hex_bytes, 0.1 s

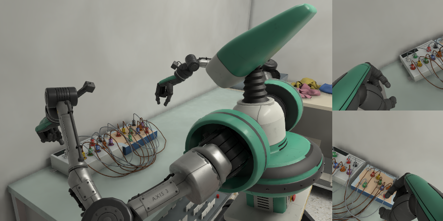R -11 384 1175, -17 96 -21, -81 -1 59, 11, tips 15 28 124, 15 65 125, 7 43 74, -10 40 66, -21 39 59. L -304 382 754, 14 96 23, 83 1 -56, 11, tips 16 -28 124, 15 -66 125, 6 -43 74, -10 -40 66, -21 -39 60. Base. Camera 1419, 1 34 94, 100 -2 0

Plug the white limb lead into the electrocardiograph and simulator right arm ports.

7F57ED7FD800800800E268008008008008008008008008008008008008008008007FF8167F7800800800E3E800800800800800800800800800800800800800800800800800800
